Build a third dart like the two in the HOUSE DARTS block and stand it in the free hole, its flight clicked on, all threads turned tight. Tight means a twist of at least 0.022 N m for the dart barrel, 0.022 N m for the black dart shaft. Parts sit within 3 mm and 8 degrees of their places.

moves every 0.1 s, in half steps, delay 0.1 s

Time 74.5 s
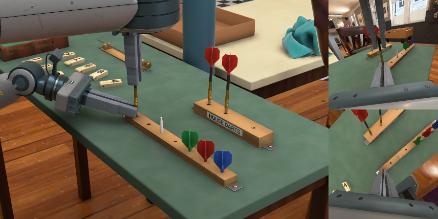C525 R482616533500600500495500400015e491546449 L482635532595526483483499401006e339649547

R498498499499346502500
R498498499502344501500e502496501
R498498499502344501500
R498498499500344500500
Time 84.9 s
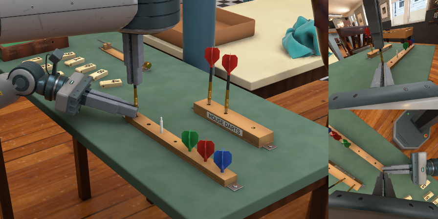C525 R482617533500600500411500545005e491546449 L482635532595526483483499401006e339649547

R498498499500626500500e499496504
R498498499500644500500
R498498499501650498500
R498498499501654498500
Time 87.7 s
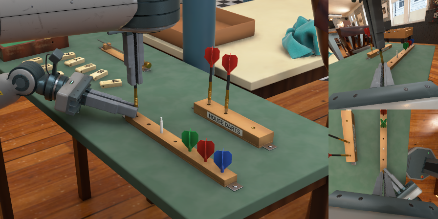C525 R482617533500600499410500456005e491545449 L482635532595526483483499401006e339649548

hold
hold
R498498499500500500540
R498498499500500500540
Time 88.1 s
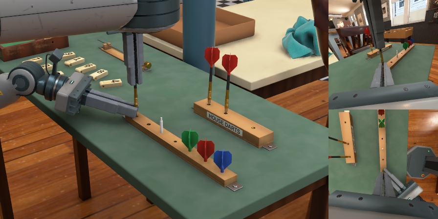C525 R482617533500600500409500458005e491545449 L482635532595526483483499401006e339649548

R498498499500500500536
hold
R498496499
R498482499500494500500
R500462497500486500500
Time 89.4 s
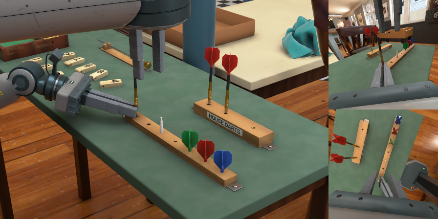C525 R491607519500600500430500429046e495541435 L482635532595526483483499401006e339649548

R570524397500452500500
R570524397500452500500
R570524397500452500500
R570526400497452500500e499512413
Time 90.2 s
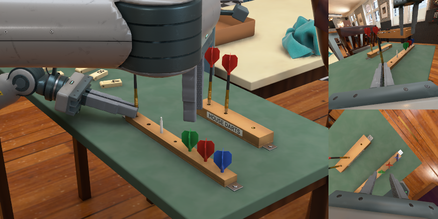C525 R513616488500600500475500403046e496546405 L482635532595526484483499401006e339649548

R515568474
R506568489
R500562497
R500552500
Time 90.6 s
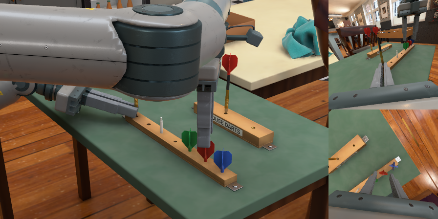C525 R518627482500600500484500401046e495551400 L482635532595526484483499401006e339650547

R497534500
R497518500
hold
hold
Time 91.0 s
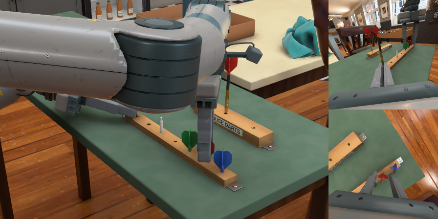C525 R518634481500600500484500401046e495555401 L482635532595526484483499401006e339650547

hold
hold
R497496500500500500460
R497496500500500500460
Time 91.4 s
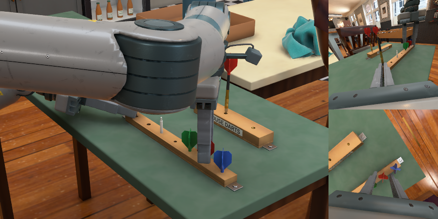C525 R518634482500600500484500401044e495555401 L482635532595526484483499401006e339650547

R497496500500500500467
hold
R497488500
R497468500
R497442500500496500500
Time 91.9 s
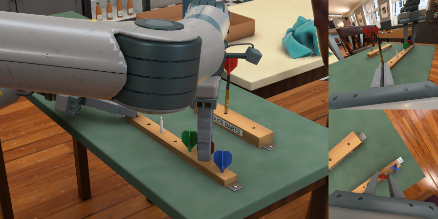C525 R518634482500600500484500401033e495554401 L482635532595526484483499401006e339650547

R497420500500486500500
R497408500500474500500
R498406503500462500500
R492408507500454500500
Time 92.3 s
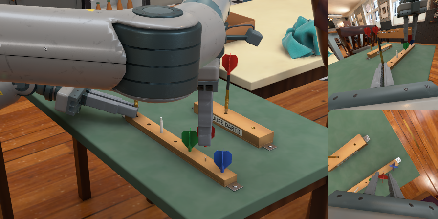C525 R518624482500600500489500401033e495550400 L482635532595526484483499401006e339650547

R486412515500450500500e502452517
R478418528500450500500
R468430541500448500500
R458446554500448500500
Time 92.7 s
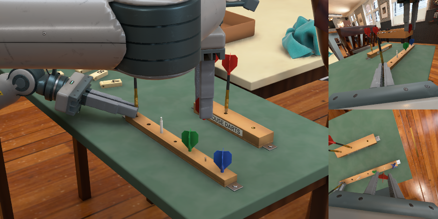C525 R516610483500600500515500401033e495542401 L482635532595526484483499401006e339649547

R452462562500448500500
R447476568500450500500
R445488571500450500500
R445496574500450500500
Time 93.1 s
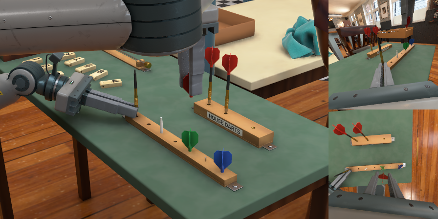C525 R510603492500600500542500409033e496539409 L482635532595526484483499401006e339649547

R445498574500448500500
R445500574500448500500
R444500573500448500500
R444500573500448500500
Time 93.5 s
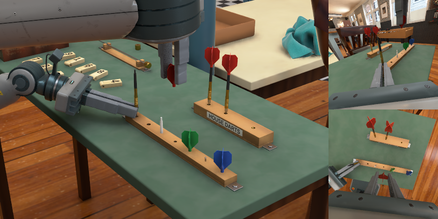C525 R501603506500600500568500427033e496539422 L482635532595526484483499401006e339649547

R444500573500450500500
R444500573500450500500
R445500571502450501500
R445498571502448501500
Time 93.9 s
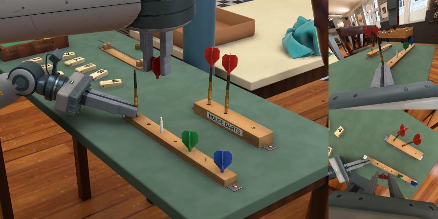C525 R494603516500600499584500445033e495539431 L482635532595526484483499401006e339649547

R446498572502448501500
R448498566501452498500
R456500557501460498500
R468500541501470498500
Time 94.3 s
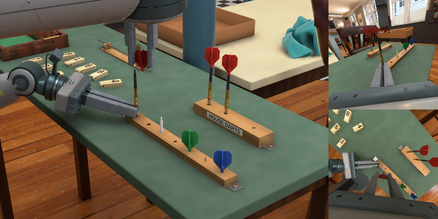C525 R485603527500600500596500470033e493539443 L482635532595526484483499401006e339649547

R480500522
R490498510
hold
hold
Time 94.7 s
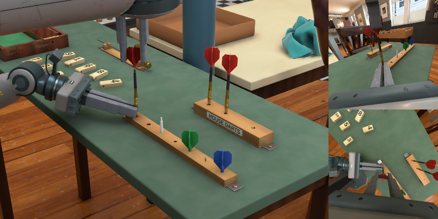C525 R482603532500600500599500483033e491539448 L482635532595526483483499401006e339649547

hold
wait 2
R501502498
R501506498
R501510498
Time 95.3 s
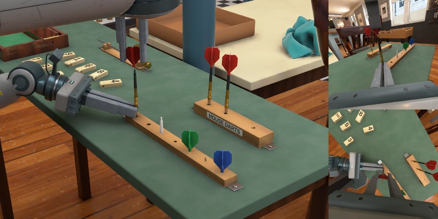C525 R482603533500600500599500483033e491539448 L482635532595526483483499401006e339649547

R500510497
R498510499
R498510499
hold
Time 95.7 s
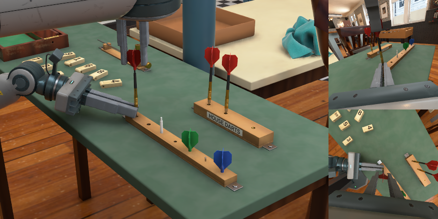C525 R482605533500600500599500483033e491540448 L482635532595526483483499401006e339649547

hold
hold
R497508498
R497514498
R497520498
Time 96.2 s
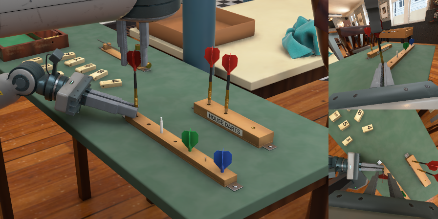C525 R482606533501600501599500483033e491541448 L482635532595526483483499401006e339649547

R500524497
R500528497
R500532497
hold
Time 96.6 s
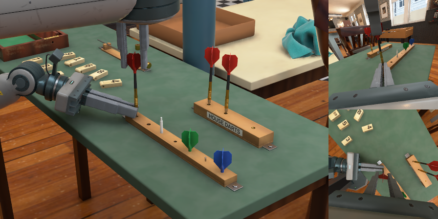C525 R482607533501600501599500483033e491542448 L482635532595526484483499401006e339649548

hold
R500512497e499502504
R500502497e499496504
R500494497e499488502
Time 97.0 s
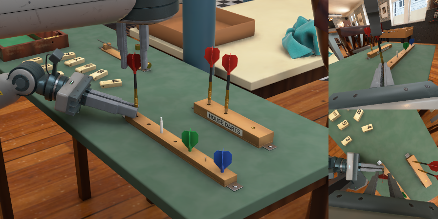C525 R482607533501600501599500483033e491542448 L482635532595526484483500401006e340649548

R497488498e499490502
R497488498e499492502
Re499498504
hold
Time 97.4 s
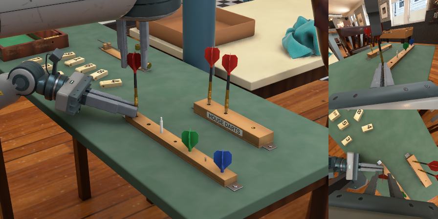C525 R482607533500600500599500483033e491540448 L482634532595526483483499401006e340650548

hold
hold
hold
hold
L498504499502500501518
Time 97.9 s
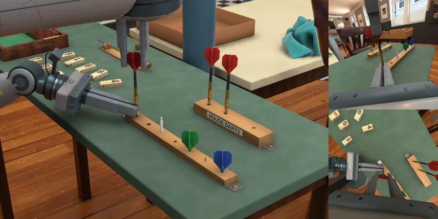C525 R482606533500600500599500483033e491540448 L482634532595525483483499401006e339649547

hold
hold
hold
R500488497 L490494500
R500468497 L476486502
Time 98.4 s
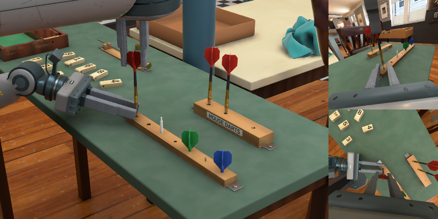C525 R482606533500600500599500483033e491540448 L482635532595526484483500401024e339649547

R520456488 L457478507
R553456471 L440470509
R588468452 L429462510
R614482439499500502500 L423460511
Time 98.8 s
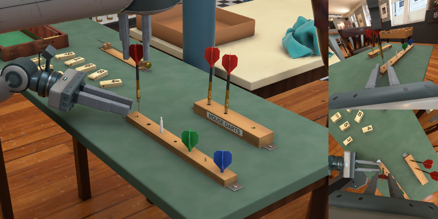C525 R485601531501600500599499483033e492537447 L477632533595526484483500401024e335649549

R627492431 L427462509
R631496430 L435468508
R630498434 L454476504
R631498440 L473484502
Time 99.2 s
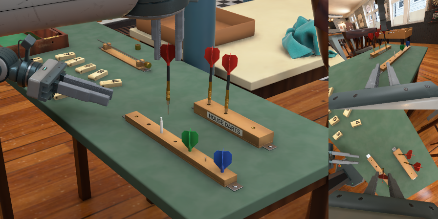C525 R506599520499600500599501483033e494537435 L465626535595526484483500401024e325648552

R630500447 L487492500
R629502458
R625504470 L497498500
R619504484
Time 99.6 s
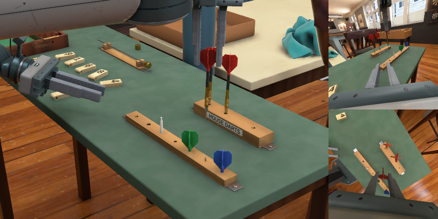C525 R524599513499600500599501483033e495538433 L462625536595526484483500401024e324647552

R606504494
R586502501
R560502504
R534500501
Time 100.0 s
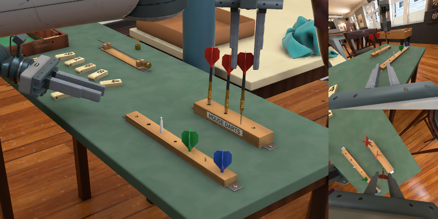C525 R542600511499600500599501483033e493538441 L462625536595526484483500401024e323647552

hold
hold
hold
hold
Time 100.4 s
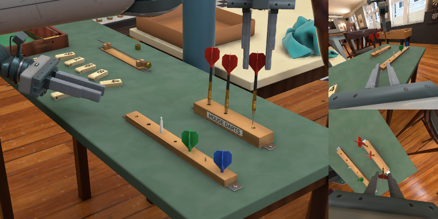C525 R546600511500600500599500483033e492538445 L462625536595526484483500401024e323647552

hold
R497500500
R497504500
R497508500
R498512499
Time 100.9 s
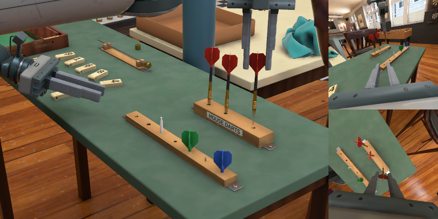C525 R546601511500600500599500483033e492538446 L462625536595526484483500401024e323647552

R498512499
R498512499
R497512498
R497514498
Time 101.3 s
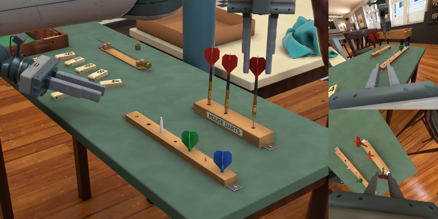C525 R547603511500600500599500483033e492539446 L462625536595526484483500401024e323647552

R495514496
R495514496
R495514496
R497512498
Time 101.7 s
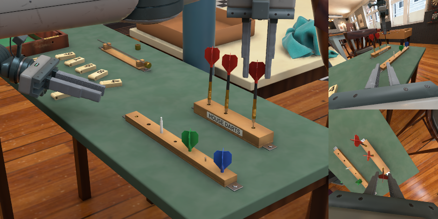C525 R546606511500600500599500483033e492541445 L462625536595526484483500401024e323647552

R497512498
R497512498
hold
R497504498
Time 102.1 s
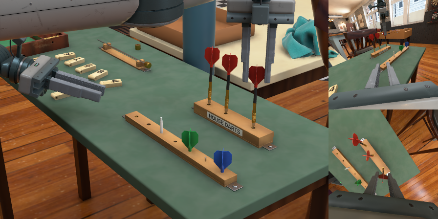C525 R546608511500600500599500483033e492542445 L462625536595526484483500401024e323647552

R497498498
hold
R498498499
hold
hold
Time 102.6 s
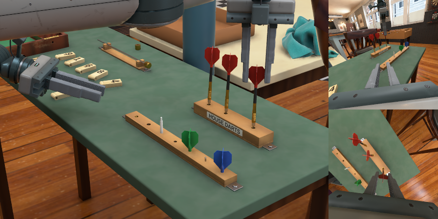C525 R546608511500600500599500483033e492542445 L462625536595526484483500401024e323647552

hold
R497498498500500500519
hold
hold
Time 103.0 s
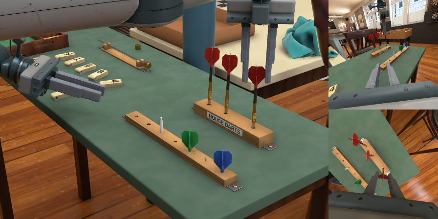C525 R546608511500600500599500483052e492542445 L462625536595526484483500401024e323647552

hold
R497490500
R497476500
R497456500
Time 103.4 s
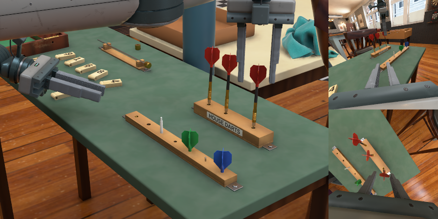C525 R546607511500600500599500483052e492541445 L462625536595526484483500401024e323647552

R497434498
R495418496
R491408493
R479412484
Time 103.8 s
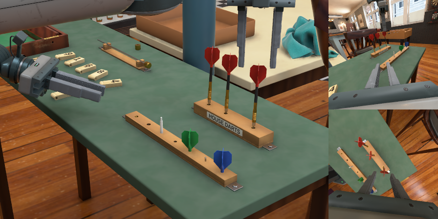C525 R546598511500600500599500483052e492537445 L462625536595526484483500401024e323647552

R464420475
R455434467
R456450468
R465468473500500500500
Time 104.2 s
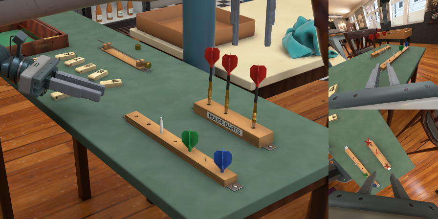C525 R541586508500600500599500483052e493531440 L462625536595526484483500401024e323647552

R478482483
hold
hold
hold
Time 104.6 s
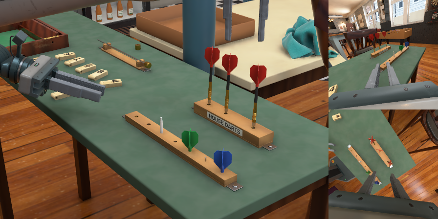C525 R538583505500600500599500483052e494529434 L462625536595526484483500401024e323647552

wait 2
R508510509499500502500
R522524520
R537542534495500504500
R545554540493500502500
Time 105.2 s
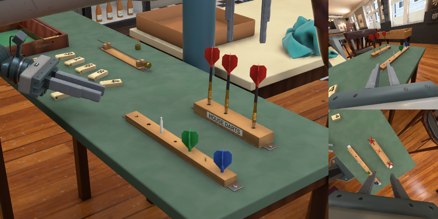C525 R540585507499600499599501483052e493529436 L462625536595526484483500401024e323647552

R539564535493500502500
R529572525
R515574509
R507572501
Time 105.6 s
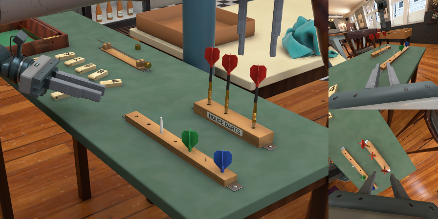C525 R546595512497600496599502483052e489534453 L462625536595526484483500401024e324647552

R501566496
R498558496
R495542496
hold
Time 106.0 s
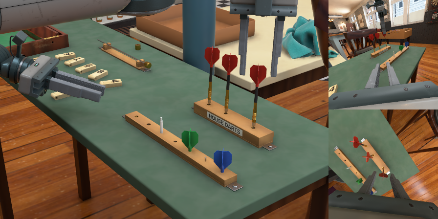C525 R547606512498600496599502483052e489540454 L462625536595526484483500401024e323647552

hold
hold
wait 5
R495498496
hold
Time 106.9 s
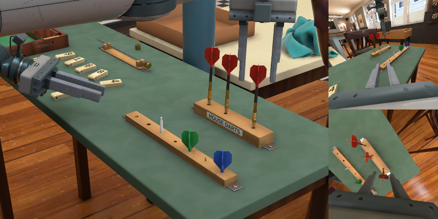C525 R547608512498600496599501483052e490542453 L462625536595526484483500401024e323647552

hold
hold
R497498498500500500460
R497498498500500500460
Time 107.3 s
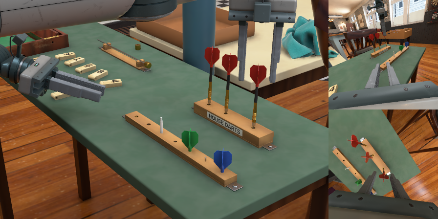C525 R547608512498600496599501483052e490542452 L462625536595526484483500401024e323647552

R497498498500500500460
R497498498500500500490
R497498498500500500490
R498498499500500500490
hold
R498498496501500498500
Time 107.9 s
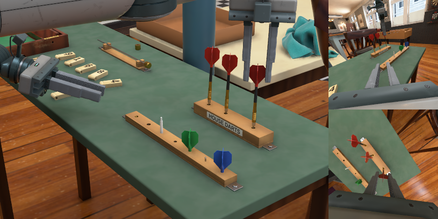C525 R547608512498600496599502483033e490542453 L462625536595526484483500401024e323647552

R495498494504500498500
R495498491505500496500
R496498489507500498500
R495498491505500496500
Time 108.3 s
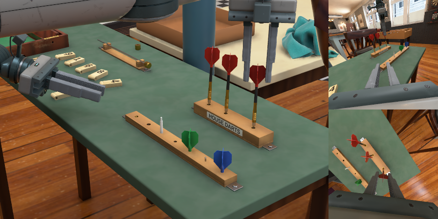C525 R547608511499600497599501483033e491542450 L462625536595526484483500401024e323647552

R495498494504500498500
R495498496
hold
hold
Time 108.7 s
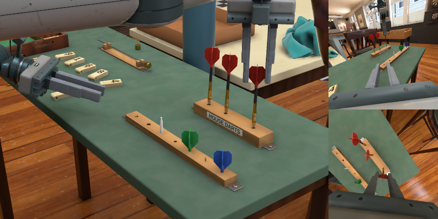C525 R546608510500600499599500483033e492542445 L462625536595526484483500401024e323647552

hold
R497498498501500498519
hold
hold
